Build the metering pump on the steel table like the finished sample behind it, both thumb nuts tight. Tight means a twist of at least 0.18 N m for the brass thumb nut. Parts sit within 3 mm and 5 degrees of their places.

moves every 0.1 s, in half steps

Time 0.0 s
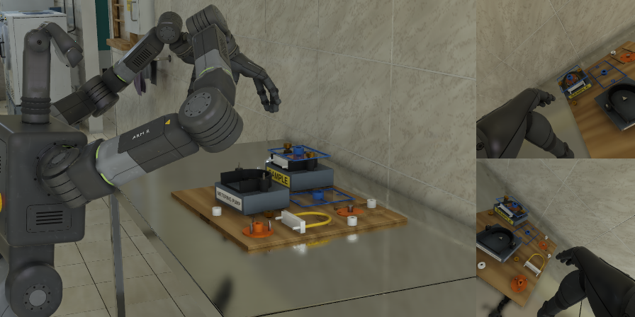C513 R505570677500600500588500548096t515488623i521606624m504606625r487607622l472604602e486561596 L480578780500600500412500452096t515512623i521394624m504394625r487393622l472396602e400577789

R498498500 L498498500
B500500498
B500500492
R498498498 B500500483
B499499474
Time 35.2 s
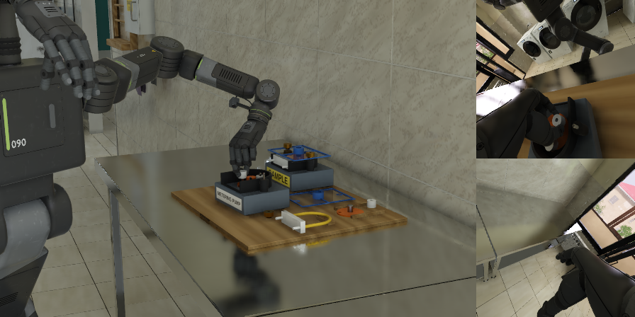C513 R431537549500600500576500435096t515488623i521606624m504606625r487607622l472604602e352534540 L503624746500600500560500580008t515469624i515437625m507455563r490458556l478458551e451549775

L500508498
L500508498
L500508498
L498508498
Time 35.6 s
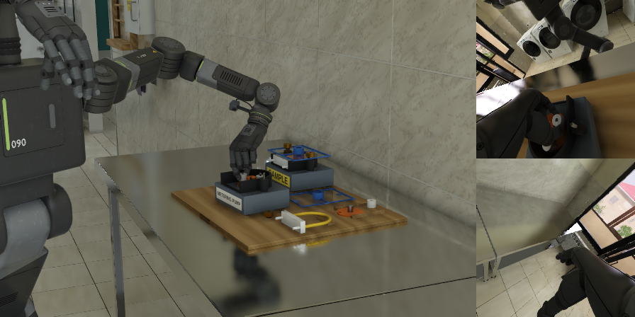C513 R431537549500600500576500435096t515488623i521606624m504606625r487607622l472604602e352534540 L503627746500600500560500580008t515469624i515437625m507455563r490458556l478458551e451549774

L498508498
hold
L500500500
hold
hold
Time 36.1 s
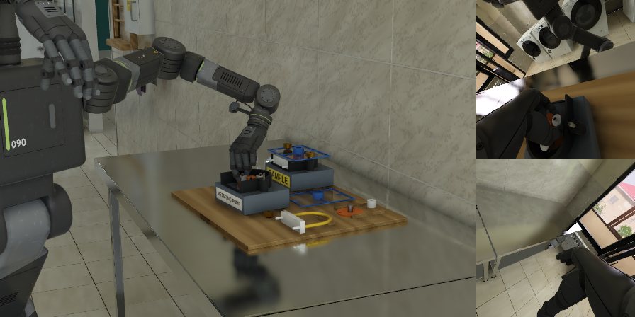C513 R431537549500600500576500435096t515488623i521606624m504606625r487607622l472604602e352534540 L503628746500600500560500580008t515469624i515437625m507455563r490458556l478458551e452550774

hold
Lt501493498i501507498
L500496498t499500500i500501500
Lt500501500i500499500
L500494498t500501500i500498500
L498488498t500502500i500498500
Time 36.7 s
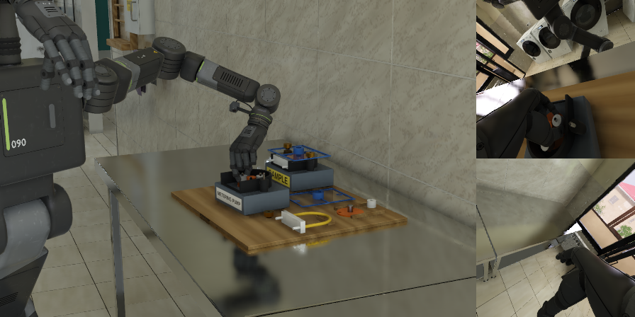C513 R431537549500600500576500435096t515488623i521606624m504606625r487607622l472604602e352534540 L503628746500600500560500580011t515471624i515435625m507455563r490458556l478458551e452550774

L500482498t500503500i500498500
L504470496t500509500i500492500m500501504r500500503l500501503
L514462494500496500500i500493500m500501506r500501504
L530466492500482500500m500500506r500502507l501502506
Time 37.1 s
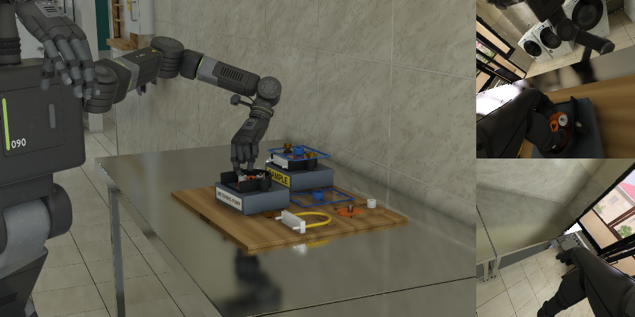C513 R431537549500600500576500435096t515488623i521606624m504606625r487607622l472604602e352534540 L505622746501600500558500581022t514479624i515427625m507456567r490458559l478459553e451549775

L544474490500466500500i500498500m499500506l501501503
L560482486500452500500m499501505r500500504
L572486484500444500500m500501504r500500502l500500502
L580490482500438500500m500500502r500500502
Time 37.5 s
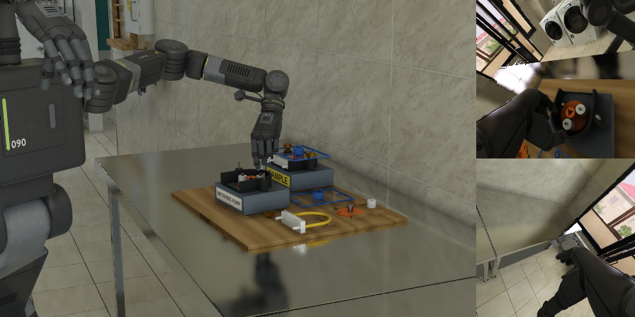C513 R431537549500600500576500435096t515488623i521606624m504606625r487607622l472604602e352534540 L518619743500600500528500596024t514480624i515426625m506457573r490459564l478460557e454551773

L582490482502434500500r500500502
L582492482502432498500m500500501l500500501
L582494482500432498500r500500501
L584496484500434498500l501500501
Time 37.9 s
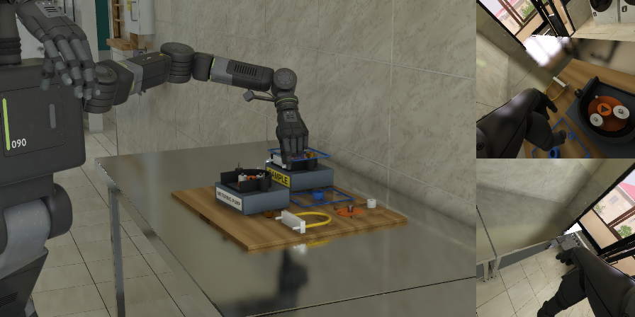C513 R431537549500600500576500435096t515488623i521606624m504606625r487607622l472604602e352534540 L535617740500600500481500598024t514480624i515426625m506457574r490459566l478460558e459553771

L584498482500434498500
L584498482502432498500
L584498482500432498500l500501501
L584500482500432498500
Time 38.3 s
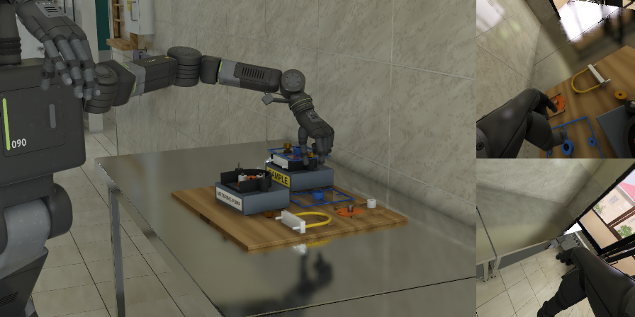C513 R431537549500600500576500435096t515488623i521606624m504606625r487607622l472604602e352534540 L550618738499600500443499582024t514480624i515426625m506457574r490460566l479460559e464555767

L584502482502434498500
L584504482502432498500
L584508482502432498500
L582516482500432498500
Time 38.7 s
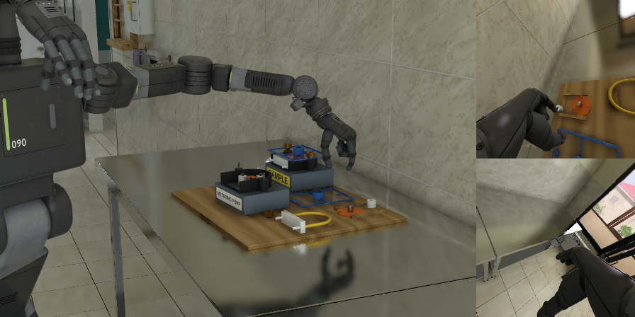C513 R431537549500600500576500435096t515488623i521606624m504606625r487607622l472604602e352534540 L569619734499600500410499543024t514480624i515426625m506457574r490460566l478461560e471560761

L580522482502434498500
L576530484502434498500
L570540486502434498500
L554550488502436498500
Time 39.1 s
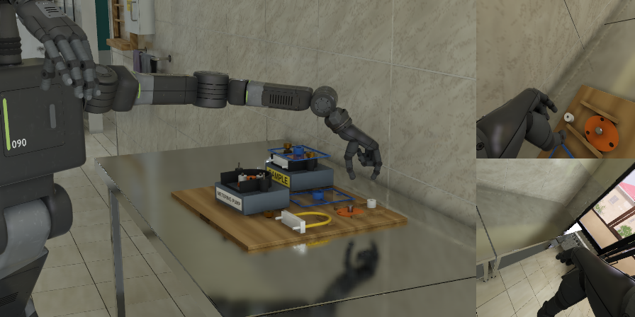C513 R431537549500600500576500435096t515488623i521606624m504606625r487607622l472604602e352534540 L582625732499600499400499504024t514480624i515426625m506457574r490460566l478461560e482568748

L538554490502442500500
L522552496504454500500
L510544498504466498500
L502526500502480498500
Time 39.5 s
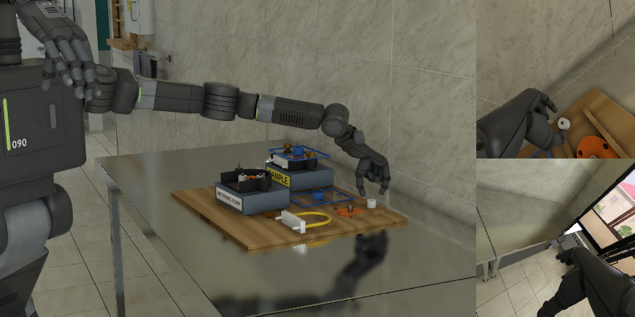C513 R432537548500600500576500435096t515488623i521606624m504606625r487607622l472604602e352534540 L589637730499600500405499469024t514480624i515426625m506457574r490460566l478461560e488574735

hold
hold
hold
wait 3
L496496500
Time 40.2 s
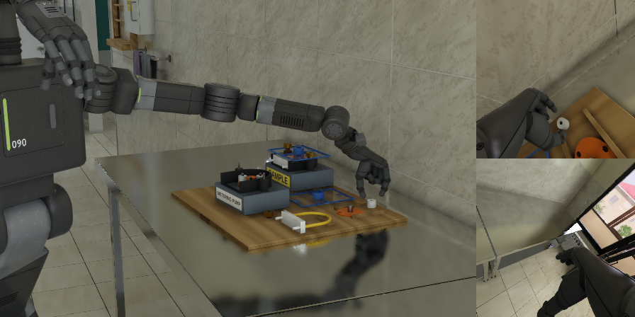C513 R432537548500600500576500435096t515488623i521606624m504606625r487607622l472604602e352534540 L589638730500600500405499468024t514480624i515426625m506457574r490460566l478461560e488575734

hold
hold
hold
L496504504t501498500i500502500
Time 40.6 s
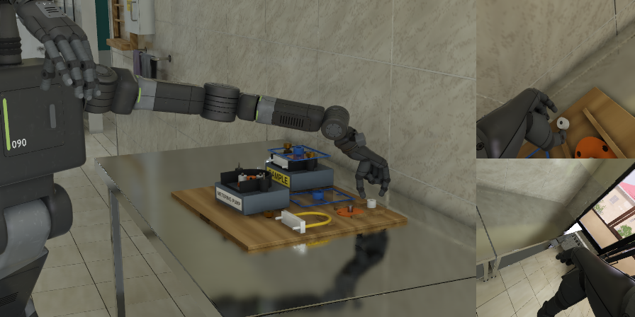C513 R431537549500600500576500435096t515488623i521606624m504606625r487607622l472604602e352534540 L589638731500600500405499468024t514480624i515426625m506457574r490460566l478461560e488575735

L496514504t501496500i500504500
L496518502500502500500
L498516500t500496500i500504500
L498510500t500497500i500504500
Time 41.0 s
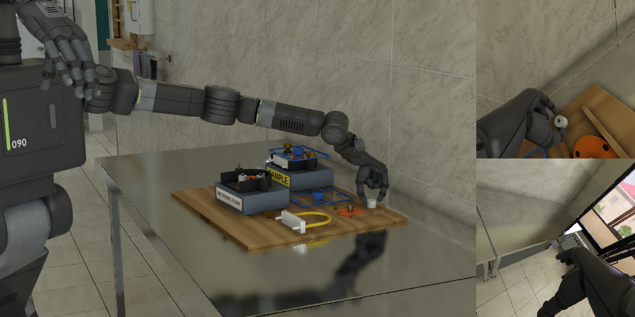C513 R432537549500600500576500435096t515488623i521606624m504606625r487607622l472604602e352534540 L588642731499600500405499468017t515476624i515430625m506457574r490460566l478461560e488576734

L498506500t500497500i500504500
L496502498t500497500i500504500
L496500500t500497500i500504500
Lt500497500i500504500
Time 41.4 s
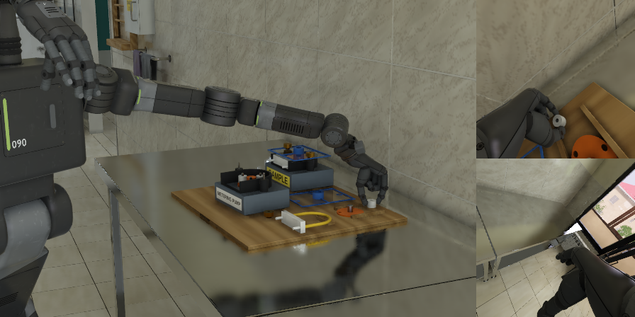C513 R432537548500600500576500435096t515488623i521606624m504606625r487607622l472604602e352534540 L588643731499600500405499468012t515473624i515434625m506457574r490460566l478461560e489577733

Lt500496500i500504500
Li500504500
Lt500499499i500502499
Lt500494498i501507498m500500498r500500498l501500498
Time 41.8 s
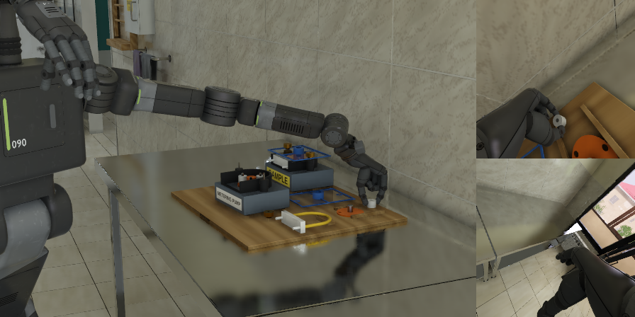C513 R431537549500600500576500435096t515488623i521606624m504606625r487607622l472604602e352534540 L588643731499600500405499468010t515471624i515436626m506457574r490460566l478461560e489577733

L496482500t501488496i502512496m500500497r500500497e500486506
L496454500t501486496i502513496m500500497l501499497
L484424500500502498500m500500497r500500497
L462408500500506500500m500500497r500500497l501500497
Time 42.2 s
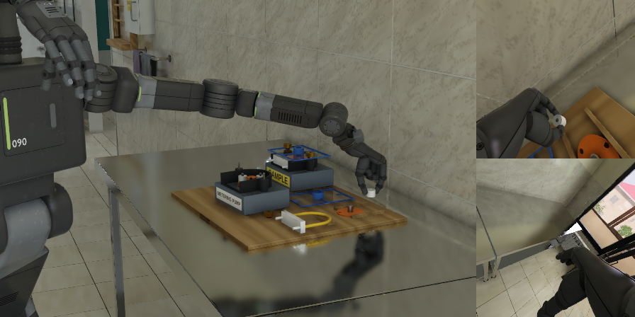C513 R432537548500600500576500435096t515488623i521606624m504606625r487607622l472604602e352533540 L587633731500600500405500469008t515470623i516438625m506456570r490460563l479460556e487573737

L436408506500510500500m500500497l500500498
L412426506500512500500m500500497r500500497l500500498
L394446506500512500500m500500497l500500498
L386464506500512502500
